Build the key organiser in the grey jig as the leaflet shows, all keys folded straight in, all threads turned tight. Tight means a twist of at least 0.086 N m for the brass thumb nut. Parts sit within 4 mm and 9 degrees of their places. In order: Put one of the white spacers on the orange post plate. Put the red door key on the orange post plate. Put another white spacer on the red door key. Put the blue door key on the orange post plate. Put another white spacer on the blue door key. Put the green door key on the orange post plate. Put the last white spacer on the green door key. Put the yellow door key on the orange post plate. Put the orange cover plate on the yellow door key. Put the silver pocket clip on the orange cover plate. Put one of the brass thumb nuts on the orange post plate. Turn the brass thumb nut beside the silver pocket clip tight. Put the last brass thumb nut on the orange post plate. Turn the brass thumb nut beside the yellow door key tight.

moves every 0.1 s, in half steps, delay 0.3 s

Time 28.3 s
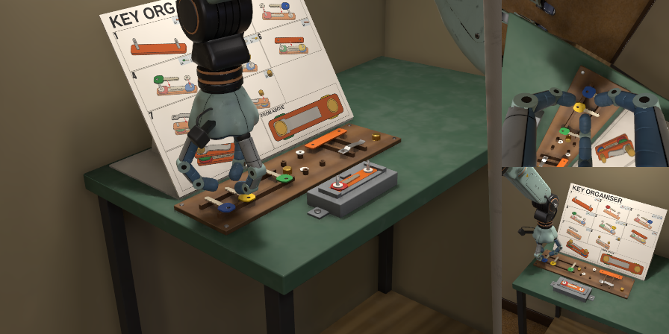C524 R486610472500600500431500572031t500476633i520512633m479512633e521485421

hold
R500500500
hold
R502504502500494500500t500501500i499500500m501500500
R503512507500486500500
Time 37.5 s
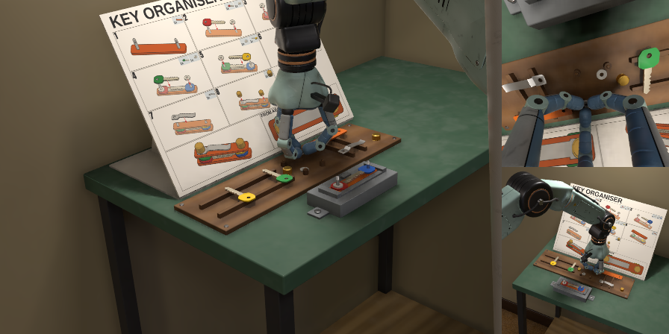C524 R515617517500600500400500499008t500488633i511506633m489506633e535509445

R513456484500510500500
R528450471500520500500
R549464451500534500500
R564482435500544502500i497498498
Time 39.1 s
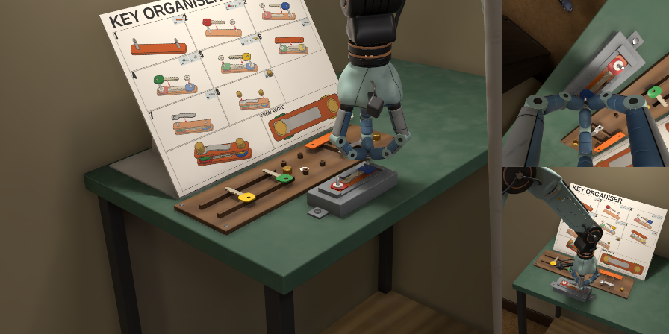C524 R539608491500600500417500556008t500489632i511506632m489506632e546483430

R500504500
R500508500
R500508500
R500508500
R500508500
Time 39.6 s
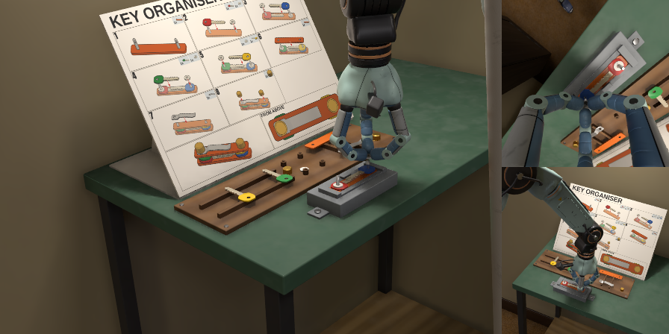C524 R539609491500600500417500556008t500489632i511506632m489506632e546484431

R500510500
R500510500
R500508500
R500508500
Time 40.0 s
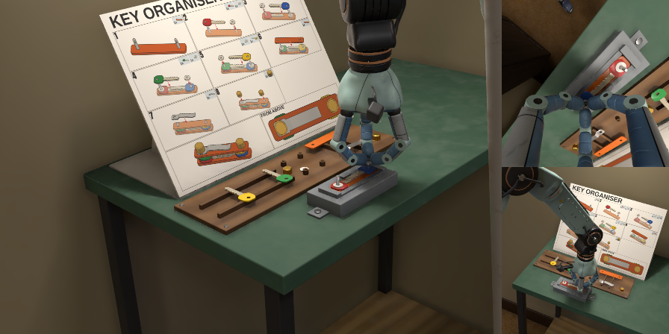C524 R539611492500600500417500556008t500489632i511506632m489506632e546485432

R500508500
R500506500
hold
hold
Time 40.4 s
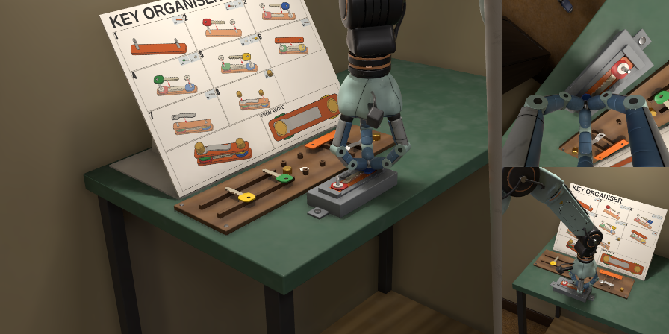C524 R539613491500600500417500556008t500489632i511506632m489506632e545486432

hold
hold
hold
hold
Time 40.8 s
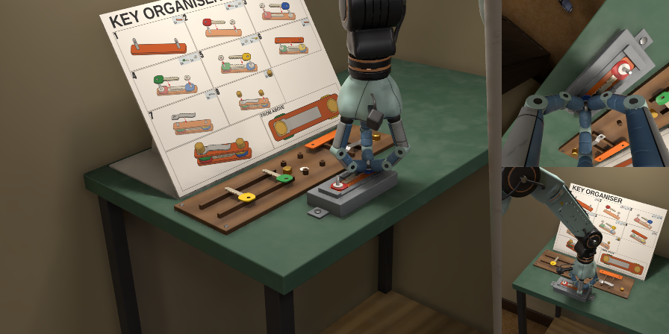C524 R539613491500600500417500556008t500489632i511506632m489506632e545486433

Rm502499499
Rt500501500i499500500m501500500
Rt500499500i501500500m499500500
Rt500497500i503502500m497502500
Rt500496500
Rt500496500
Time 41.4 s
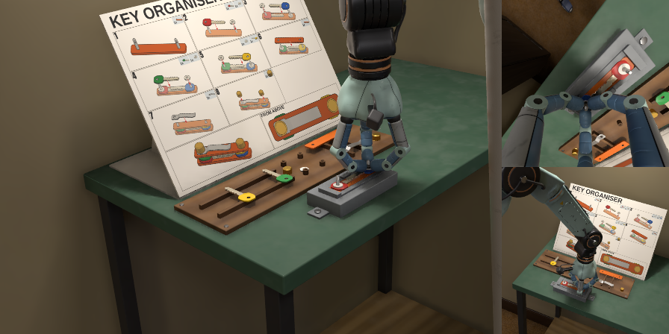C524 R539613491500600500417500556008t500489632i511507633m489506633e545486433

Rt500498500
hold
R500498500
R500486500
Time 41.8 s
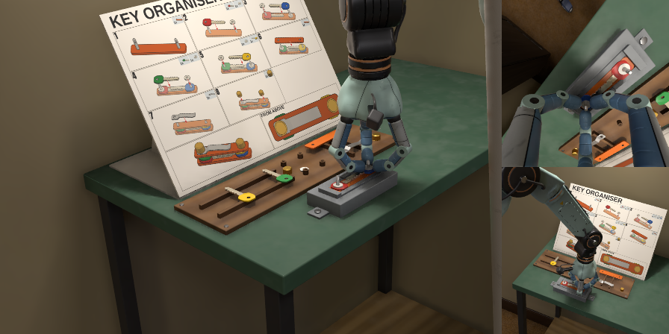C524 R539613491500600500417500556015t500485632i513508633m486508633e545486433

R498472500t500495500i504502500m496502500
R484468501500506500500t500492500i507503500m493504500
R465470501500512500500i506503500m494503500
R436480504500522500500
R412492503500530502500
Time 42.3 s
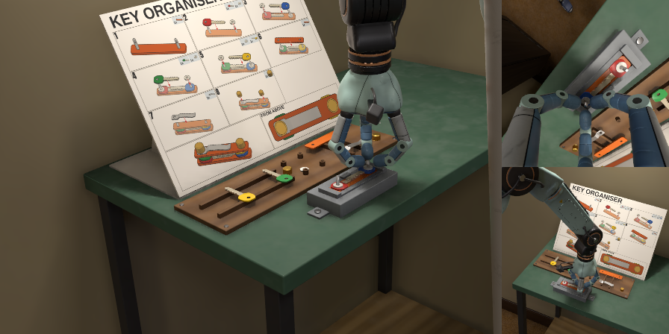C524 R539609491500600500417500556020t500482632i515509633m485509633e545484430

R399500504500534502500
R402504503500532500500
R420514502500526500500
R443526501500520502500
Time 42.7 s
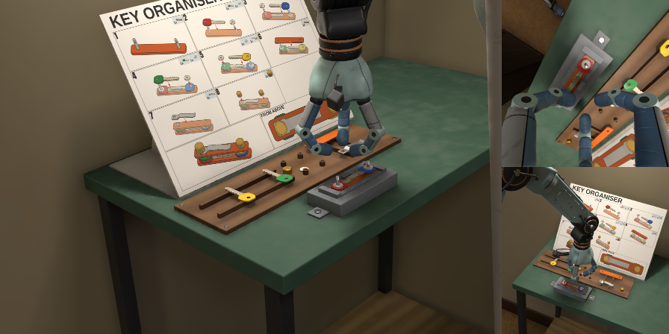C524 R527606492500600500427500568030t500476632i520511633m480512633e540484429

R469528502500512502500
R487522502
hold
R500504500
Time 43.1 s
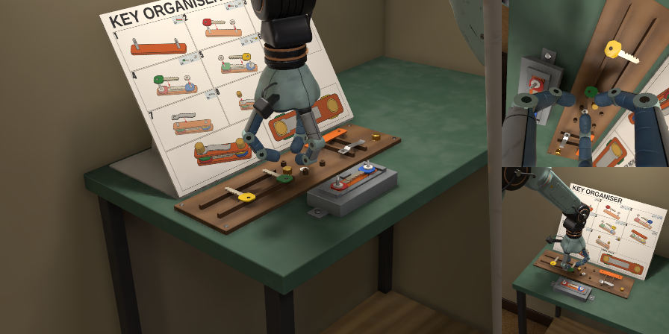C524 R509609493501600500443501582031t500476632i520512633m480512633e531490431

hold
hold
R502508500t500501500i499500500m501500500
R502516502
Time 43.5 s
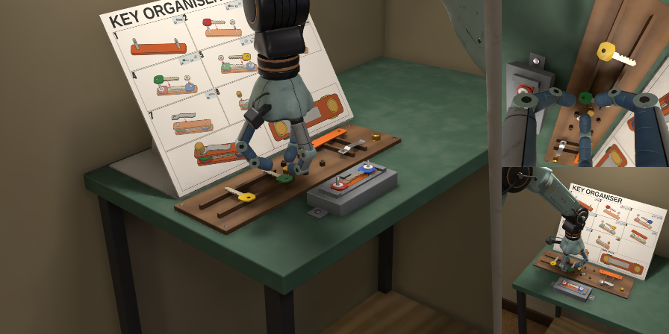C524 R508612493500600500443500582031t500476632i520512633m480512633e531491432

R502522502
R500522500
R500516500
R500510500t500505500i496497500m504497500
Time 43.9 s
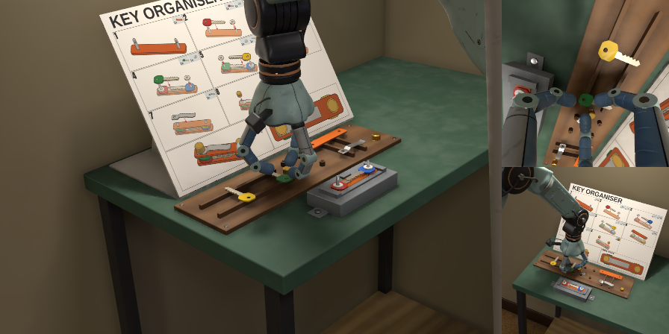C524 R508614493500600500443500582029t500477632i519512633m480512633e530493433

hold
R500502500i496497500m504497500
Rt500503500i496498500m504498500
Rt500503500i496498500m504498500
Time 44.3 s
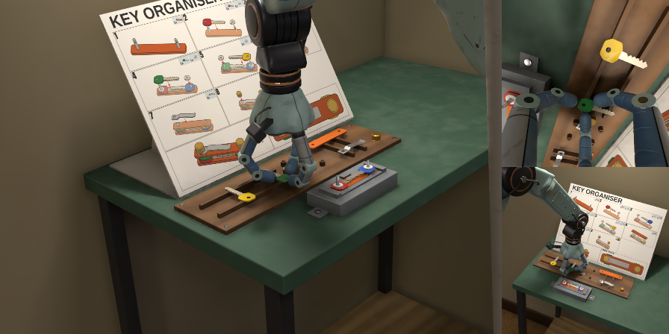C524 R508617493500600500443500582025t500480632i518510633m482510632e530494434

Rt500500499i498499499m502499499
R500500500t500501498i496498497m504498497
R500488500500502500500
R502472498500506500500
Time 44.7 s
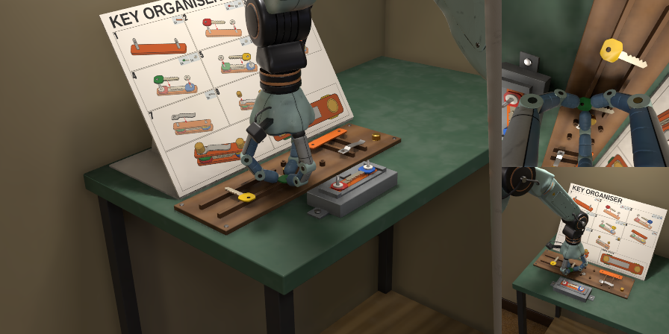C524 R508617493500600500443500582019t500482633i515509634m484509633e530494434

R507460493500518500500
R515460489500532500500
R521466486500550500500i497499498
R528476483500562500500
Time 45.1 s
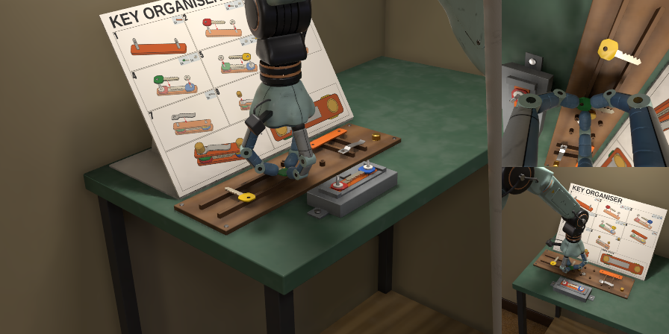C524 R509612493500600500449500586020t500481632i515508633m485508633e531491432

R530488482500566502500
R531494480500568502500
R529498479498568500500
R528500481498566500500
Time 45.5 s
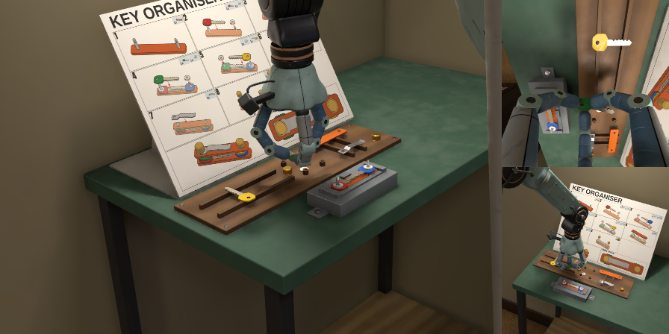C524 R513607490500600500482500598020t500481632i515508633m485508633e533486429

R530500482500566500500
R530500482500566500500
R528502481500564500500
R526502483500560500500
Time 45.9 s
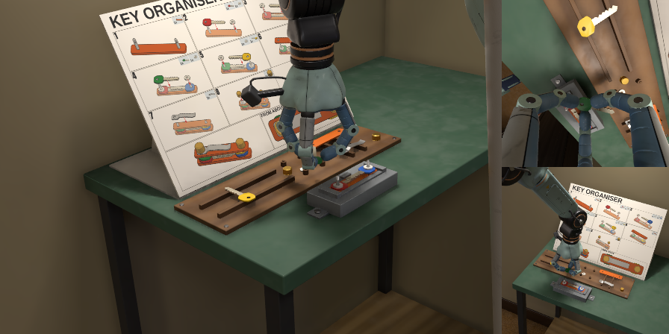C524 R520606485500600500539500592020t500481632i515508632m485508633e537482426

R522504484500550500500
R517506487500540500500
R510508492500526500500
R505508497500514500500
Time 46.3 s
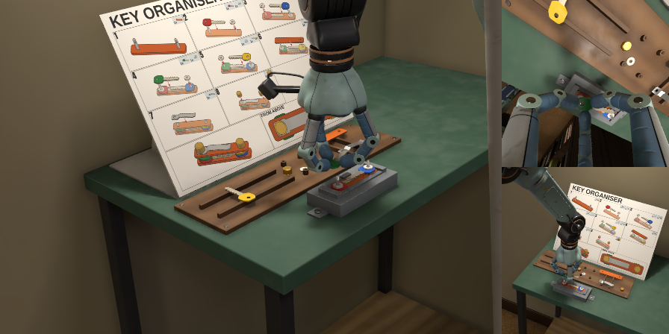C524 R526607481500600500574500567020t500481632i515508632m485508633e540479424

hold
hold
hold
R500502500500504500500
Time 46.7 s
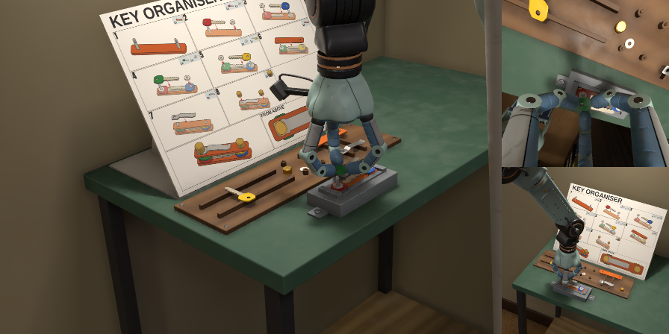C524 R528608480500600500583500556020t500481632i515508632m485508633e540479424

R500506502500510500500
R500510502500510500500
R500510500500506500500
R500508500
R500508500
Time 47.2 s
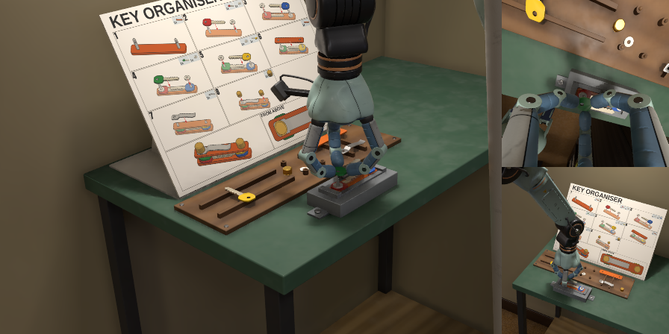C524 R528609480500600500585500553020t500481632i515508632m485508633e540480425

R498508500
R498510500
R500510500
R500508500
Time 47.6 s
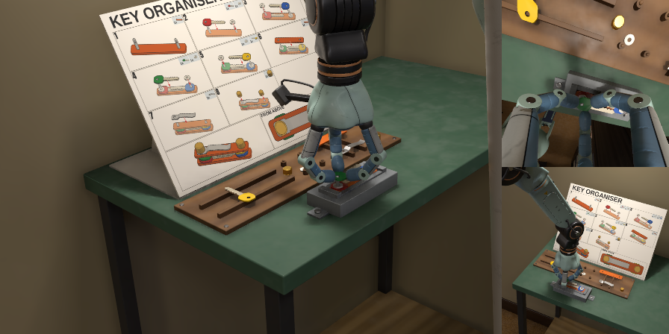C524 R528611480500600500586500551020t500481632i515508632m485508633e540481426

R500506500
R500504500
Ri497498498m503497497
hold
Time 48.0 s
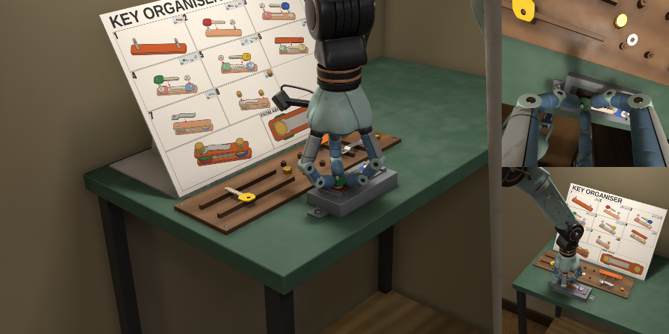C524 R527613480500600500586500551020t500481632i515508632m485508633e539482427

hold
Rt500501499i499499499m502499499
Rt500501500i500500501m500500501
Rt500498500i502501500m498502500
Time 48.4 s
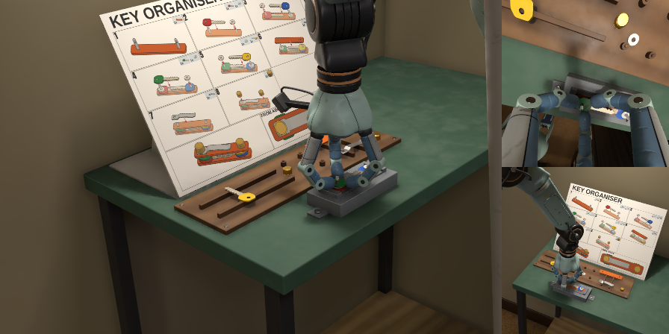C524 R527613480500600500586500551020t500481632i515508632m484508632e539482427

Rt500496500i504502500m496502500
Ri504503500m496503500
Rt500498500
hold
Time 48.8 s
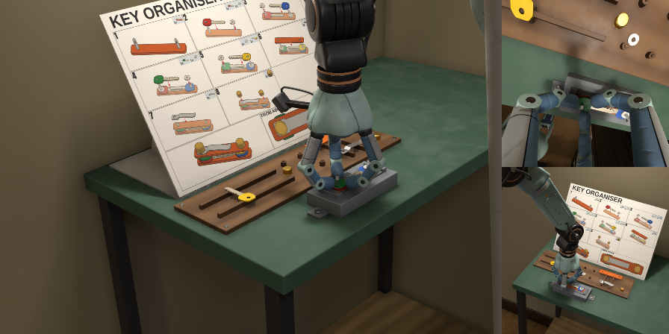C524 R527613480500600500586500551022t500480632i516508633m484509632e539482427

hold
R500492500
R500478500
R496470507500496500500t500506500i495498500m505498500
